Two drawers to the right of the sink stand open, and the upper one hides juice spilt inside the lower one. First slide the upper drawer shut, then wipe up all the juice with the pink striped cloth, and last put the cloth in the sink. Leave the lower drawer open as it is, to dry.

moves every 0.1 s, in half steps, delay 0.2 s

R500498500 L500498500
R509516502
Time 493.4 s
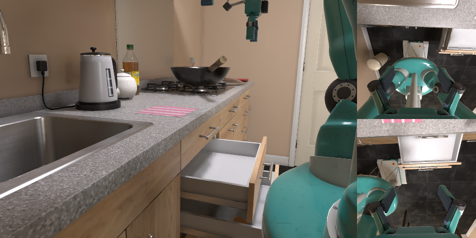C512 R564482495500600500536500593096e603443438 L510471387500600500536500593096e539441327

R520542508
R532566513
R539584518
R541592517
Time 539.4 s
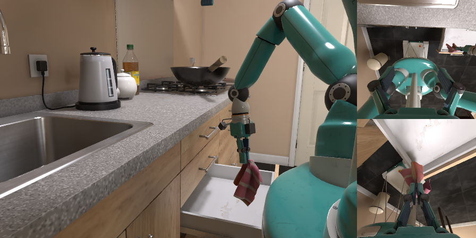C512 R559584476510598482578503563002e584465465 L510471387500600500536500593096e539441327

hold
hold
hold
hold
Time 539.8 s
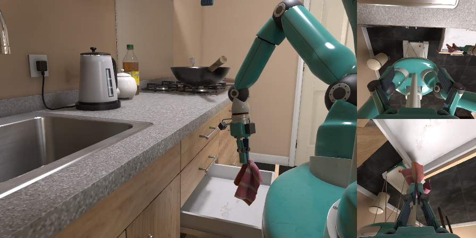C512 R559584476510598482578503563002e584465465 L510471387500600500536500593096e539441327

hold
hold
hold
hold
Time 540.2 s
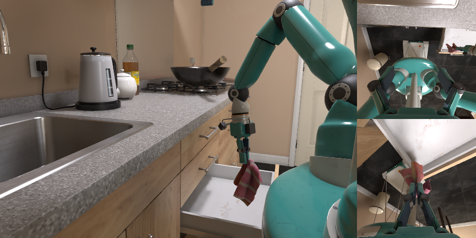C512 R559584476510598482578503563002e584465465 L510471387500600500536500593096e539441327

hold
hold
hold
hold
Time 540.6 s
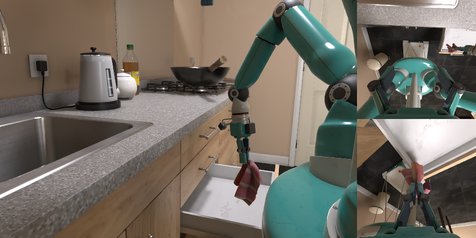C512 R559584476510598482578503563002e584465465 L510471387500600500536500593096e539441327

hold
hold
hold
R489518515503494503500
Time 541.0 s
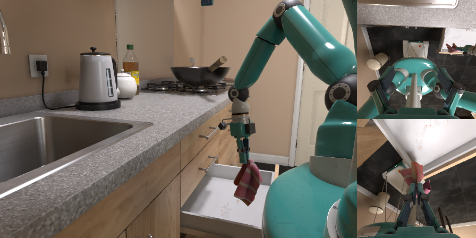C512 R559584476510598482578503563002e584465465 L510471387500600500536500593096e539441327

R475538533506486509500
R463556545509480512500
R457562553511476514500
R455566556514474515500
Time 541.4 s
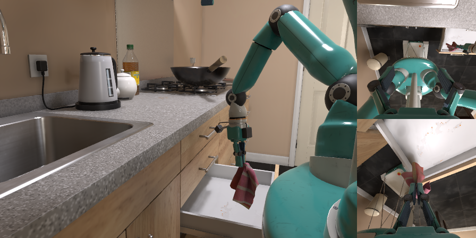C512 R555590481507599486573505568002e581469468 L510471387500600500536500593096e539441327

R455566556514474515500
R460562550512476516500
R468556540511480514500
R482546527508488508500
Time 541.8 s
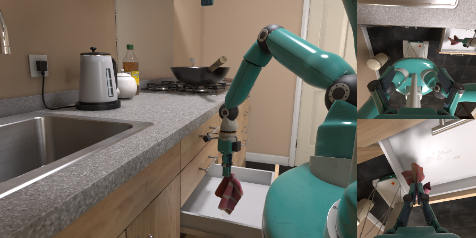C512 R545605492499600495558505581002e576482474 L510471387500600500536500593096e539441327

R493536514
R500532508
R502532510
R507532511502500501500
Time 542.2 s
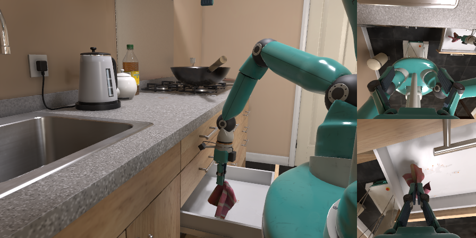C512 R542615498494600499552504586002e573492478 L510471387500600500536500593096e539441327

R511528514
R513524520502500501500
R515522521504500501500
R516520523504500501500
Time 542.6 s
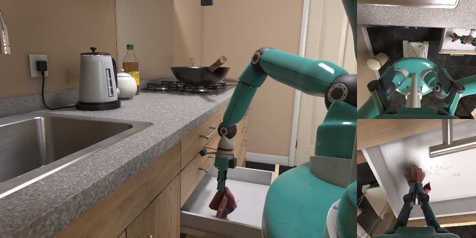C512 R544622500494600500552504586002e573499480 L510471387500600500536500593096e539441327

R516520523502500501500
R516520523502500501500
R516520523504500501500
R516520523504500501500
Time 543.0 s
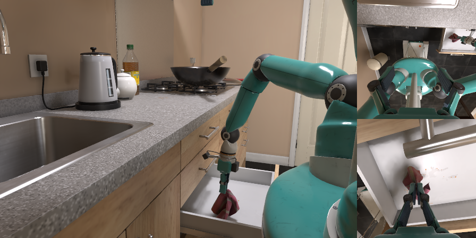C512 R547628506492600502552502586002e576506483 L510471387500600500536500593096e539441327

R516520523
R516520523502500501500
R516520525504500501500
R516520523504500501500
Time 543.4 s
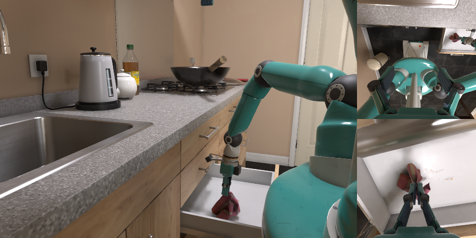C512 R550632511492600504552501586002e577510484 L510471387500600500536500593096e539441327

R516518523504500501500
R516520523
R516520523503500503500
R516520523
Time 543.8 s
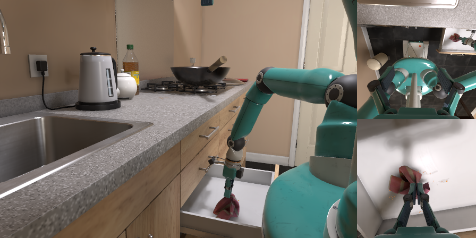C512 R554637516491599507552499586002e579515485 L510471387500600500536500593096e539441327

R516520525504500501500
R516518525504500501500
R516516525504500501500
R517512529504502501500
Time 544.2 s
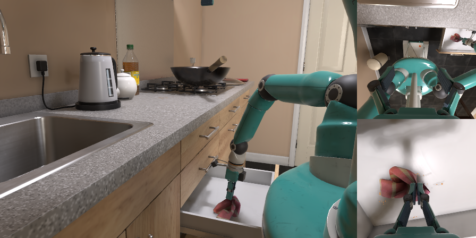C512 R557642521490599509552498586002e582521485 L510471387500600500536500593096e539441327

R516508533506502501500
R514502534507500503500
R514498536509500502500
R515496538508500500500
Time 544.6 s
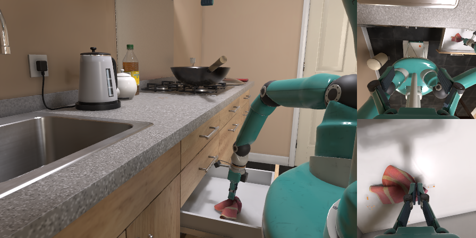C512 R560645527489599512552496585002e584527485 L510471387500600500536500593096e539441327

R514498536506500501500
R514498536506500501500
R514496536508500500500
R512496536509502502500
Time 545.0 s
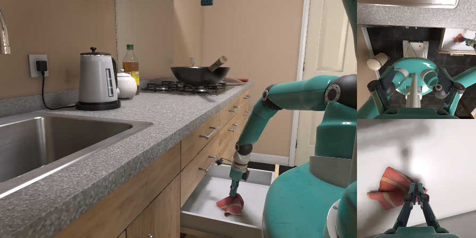C512 R563645535488598517552492585002e586530486 L510471387500600500536500593096e539441327

R512496536509502502500
R514496536506500501500
R514496536506500501500
R514498536508500500500
